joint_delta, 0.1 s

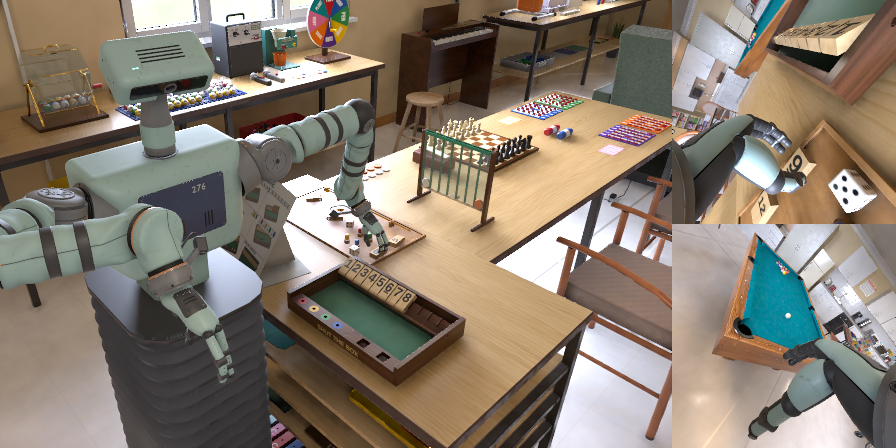R joints 94 75 -71 128 101 -95 107, 433 -173 381, 0 0 -100, 100 0 0, 81, tips 13 -10 103, 20 89 104, 5 90 105. L joints 14 101 -120 93 78 65 -18, 29 636 43, -2 18 -98, -100 -8 0, 37, tips 13 -15 104, 20 -64 105, 5 -64 105. Torso joints 334. Base. Camera 1020 -470 973, -63 60 -50, 68 73 1

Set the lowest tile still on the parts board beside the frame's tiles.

R501500500500501499500500t500500500i500500500m500500500 L496499505499498498503499t500500500i500500500m500500500 B500500500
